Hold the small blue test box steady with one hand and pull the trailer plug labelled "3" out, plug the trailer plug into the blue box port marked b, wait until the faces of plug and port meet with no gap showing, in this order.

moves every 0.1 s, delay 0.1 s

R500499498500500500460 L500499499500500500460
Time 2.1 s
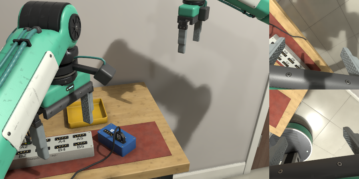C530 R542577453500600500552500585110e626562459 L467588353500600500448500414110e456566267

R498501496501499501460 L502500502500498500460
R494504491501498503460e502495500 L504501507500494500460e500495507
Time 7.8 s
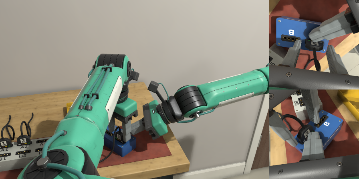C530 R491630411414551497495497600000e623598446 L488630405504600505574500433050e477575311

L499507501
L499504501
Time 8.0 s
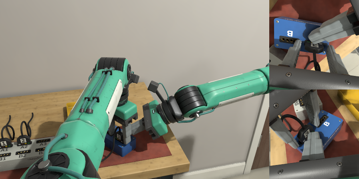C530 R491630411414551497495497600000e624598446 L488632405504600505574500433050e477576311

L499502500
hold
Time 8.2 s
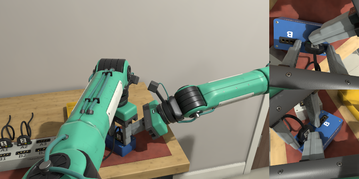C530 R491630411414551497495497600000e623598446 L488633406504600505574500433050e477577311

hold
hold
L500501500500500500460
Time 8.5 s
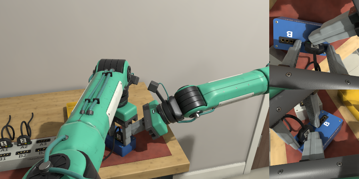C530 R491630411414551497495497600000e623598446 L488633405504600505574500433050e477577311

L500501501500500500460
L499501501500500500464
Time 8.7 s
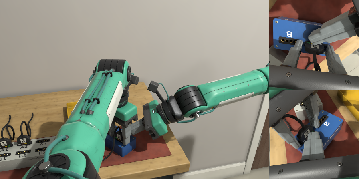C530 R491630411414551497495497600000e623598446 L488633405504600505574500433035e477577311

hold
hold
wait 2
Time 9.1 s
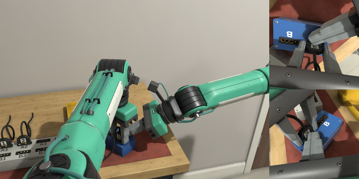C530 R491630411414551497495496600000e623598446 L488633405504600505574501433034e477577311

L500498500
L500496500
L500492500
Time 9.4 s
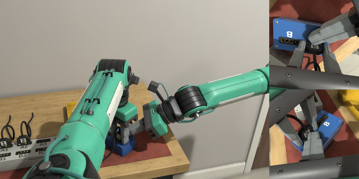C530 R491630411414551497495497600000e624598446 L488633405504600505574501433034e477577311

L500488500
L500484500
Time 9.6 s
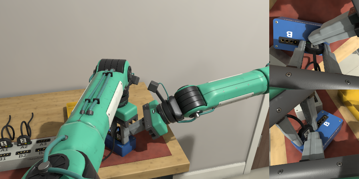C530 R491630411414551497495497600000e624598446 L488633405504600505574501433034e477577311

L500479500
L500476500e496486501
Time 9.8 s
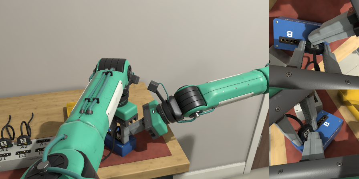C530 R491630411414551497495497600000e624598446 L488632405504600505574500433034e477577311

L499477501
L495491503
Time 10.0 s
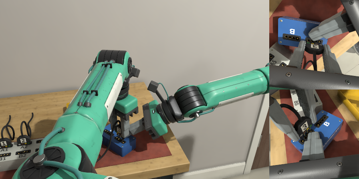C530 R491630410414551497495496600000e624598446 L489625405504600506574501433034e476574311

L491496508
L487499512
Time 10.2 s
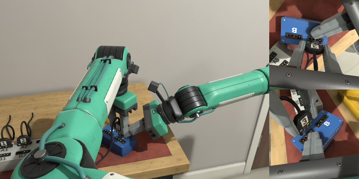C530 R491630410414551497495497600000e624598446 L487624406504600505574501433035e476572311

L484502515
L484505514
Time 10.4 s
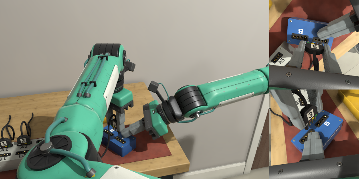C530 R491630410414551497495497600000e624598446 L484624409504600505574500433034e478571314

L486506512
L490506508
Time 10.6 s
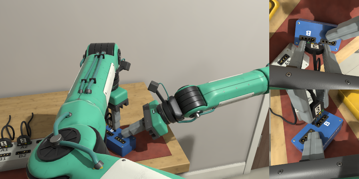C530 R491630410414551497495497600000e624598446 L481625412504600505574500433034e480571317

L494505505501500500500
hold
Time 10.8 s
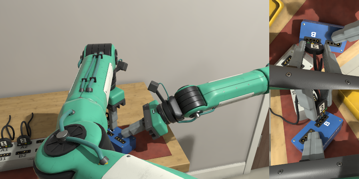C530 R491630410414551497495497600000e624598446 L480626414504600505574500433034e482571318

hold
L499501500
hold
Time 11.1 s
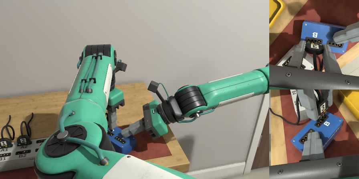C530 R491630410414551497495497600000e624598446 L479626414504600506574501433034e482571319

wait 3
L500501501
hold
hold
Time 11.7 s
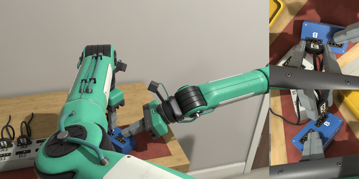C530 R491630410414551497495497600000e624598446 L479627414504600506574501433034e482571319

L499501500
hold
L498503500
L498506499
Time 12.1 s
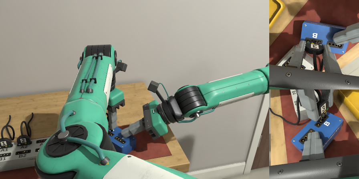C530 R491630410414551497495497600000e624598446 L479627414504600506574501433034e482571319

L498508499
L498507500
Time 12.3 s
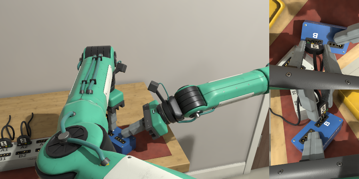C530 R491630410414551497495497600000e623598446 L479628414504600506574501433034e482572319

L499506500
L500505500
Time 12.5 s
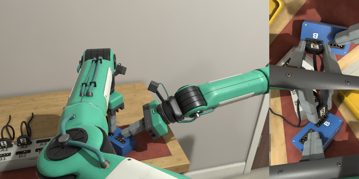C530 R491630410414551497495497600000e624598446 L479629414504600506574501433034e482572319

L499505501
L499508500
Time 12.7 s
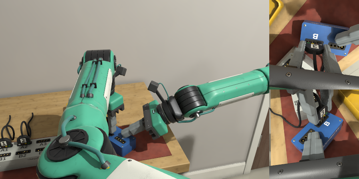C530 R491630410414551497495497600000e623598446 L479630414504600506574501433034e482573319

L499511500499500499500
L499514500
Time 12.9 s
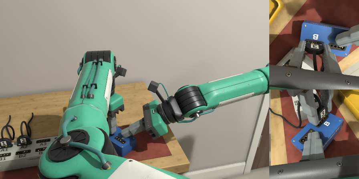C530 R491630410414551497495497600000e623598446 L479631414504600506574501433034e482573319

L499516500
L499520500e503505502
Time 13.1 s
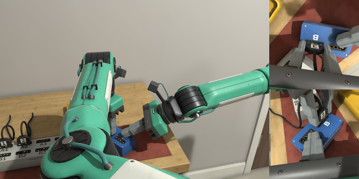C530 R491630410414551497495496600000e623598446 L479631414505600505574500433034e483573319

L499523500
L499525500
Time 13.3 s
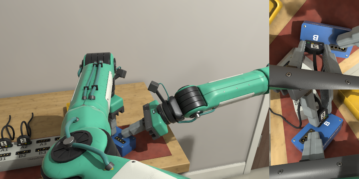C530 R491630410414551498495496600000e623598446 L479632414504600506574501433034e483573319

L499524500
hold
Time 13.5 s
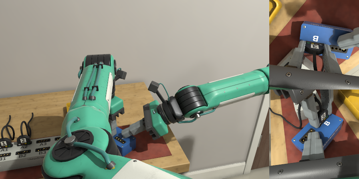C530 R491630410414551498495496600000e623598446 L479633414504600506574501432034e483573319

L499520500
L499514500
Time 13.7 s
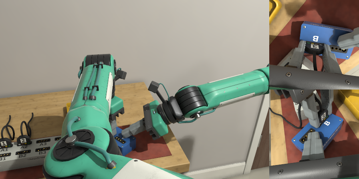C530 R491630410414551498495496600000e623598446 L479633414504600506574501432034e483573319

L499510500
L499506500
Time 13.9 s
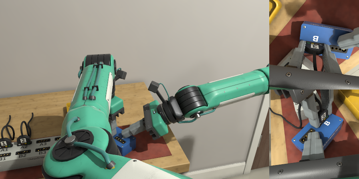C530 R491630410414551497495496600000e623598446 L479633414504600506574501432034e483573319

L499504500
hold
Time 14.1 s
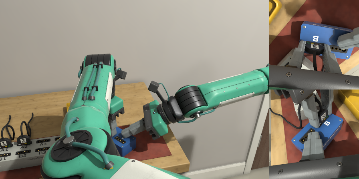C530 R491630410414551497495497600000e624598446 L479633414504600506574501433034e483574319

hold
L499500500
L499498500
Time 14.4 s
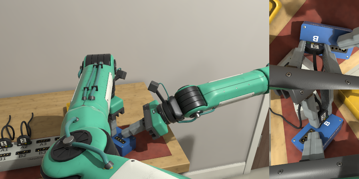C530 R491630410414551497495497600000e624598446 L479633414504600505574500433034e483574319

L499499500499500499500
L499501500
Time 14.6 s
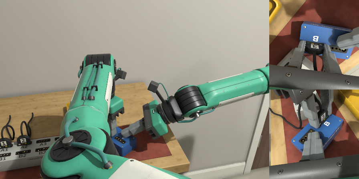C530 R491630410414551497495497600000e624598446 L479633414505600505574500433034e483574319

hold
hold
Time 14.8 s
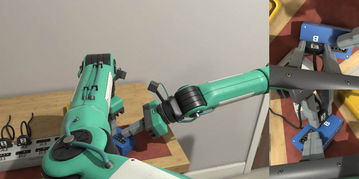C530 R491630410414551497495497600000e623598446 L479633414505600505574500433034e483573319

R503529501 L499501500500500500530
R503527501
R503521501 L499498500
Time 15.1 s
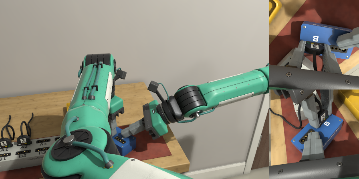C530 R491630410414551497495497600000e623598446 L479633414505600505574500433037e483573319

R503513502 L500492500
R502505501 L500483499
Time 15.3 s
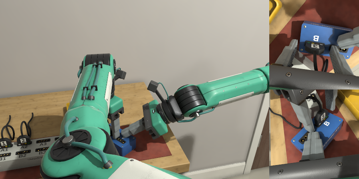C530 R491630411415552497495497600000e623598447 L479633414505600505574500433064e483573319

R502495500 L500475499
R505482499 L501467498
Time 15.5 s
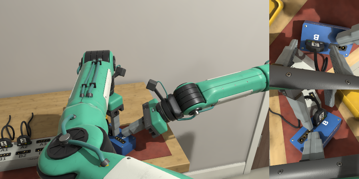C530 R491630411416555497495497600000e623597447 L479629414505600505574500433064e482572319

R509469498 L501462497e495479501
R516466498 L501460493
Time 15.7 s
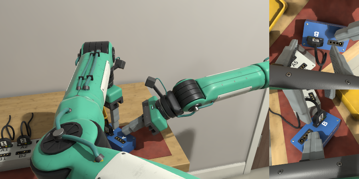C530 R492627411418557498495498600000e623594449 L478623414505600505574500433064e481569318

R521466500 L501460488
R525467500 L500463483
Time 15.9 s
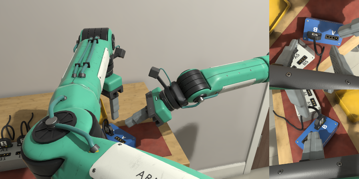C530 R495620411418557498495497600000e625590450 L479614413504600505574500433064e479564317

R528469499 L499467480
R527474499 L500473480
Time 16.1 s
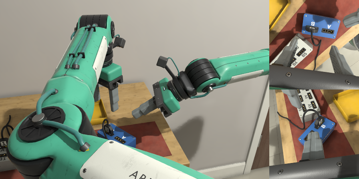C530 R501612412418557498495497600000e629585452 L479605410505600505574500433064e476561315

R523480500 L500480482
R516487500 L500488487
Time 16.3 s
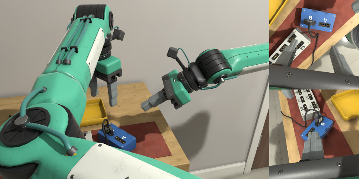C530 R507606411418557498495497600000e635579453 L478599406504600505574500433064e473559311

R509493499 L500493492499500499500e497494496
R504497499 L500497496e499495498
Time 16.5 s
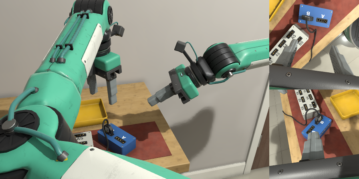C530 R511603412418557498495497600000e639576454 L478596403505600505574500433064e471558309

L500499498e501500501
R501500499
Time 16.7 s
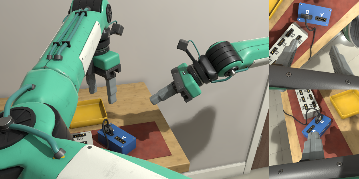C530 R512602412418557498495497600000e640575454 L478595402505600505574499433064e471556308

hold
hold
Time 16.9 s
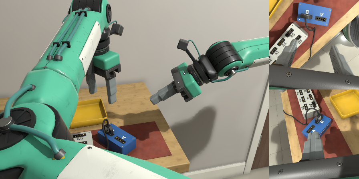C530 R512602412418557498495497600000e640575454 L478595402505600504574499433064e471557308

hold
L501499498
L502499497
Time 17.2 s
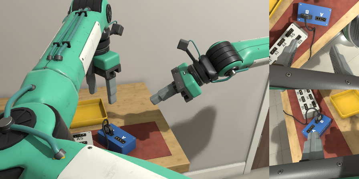C530 R512602412418557498495497600000e640575454 L478595402505600504574499433064e471557309

hold
L501499498
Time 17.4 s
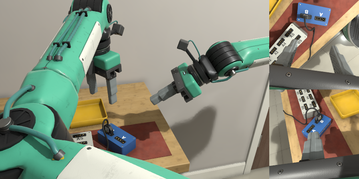C530 R512602412418557498495497600000e640575454 L479595402505600504574499433064e471557308

hold
hold
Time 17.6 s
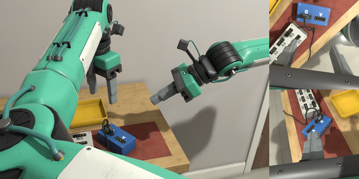C530 R512602412418557498495497600000e640575454 L479595402505600504574499433064e471557308

hold
hold
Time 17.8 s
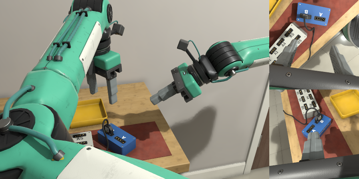C530 R512603412418557498495497600000e640575454 L479595402505600504574499433064e471557308

hold
hold
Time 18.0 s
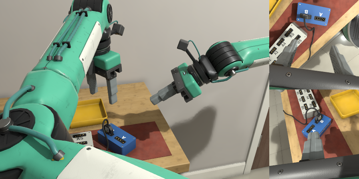C530 R512603412418557498495497600000e640575454 L479595402505600504574499433064e471557308

hold
hold
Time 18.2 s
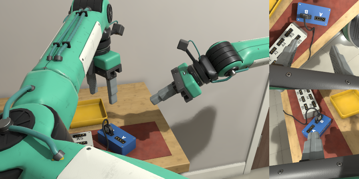C530 R512603412418557498495497600000e640575454 L479595402505600504574499433064e471557308

hold
hold
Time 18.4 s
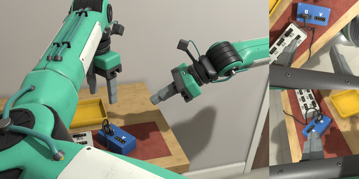C530 R512603412418557498495497600000e640575454 L479595402505600504574499433064e471557308

hold
hold
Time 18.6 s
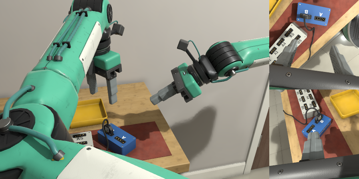C530 R512603412418557498495497600000e640575454 L479595402505600504574499433064e471557308

hold
hold
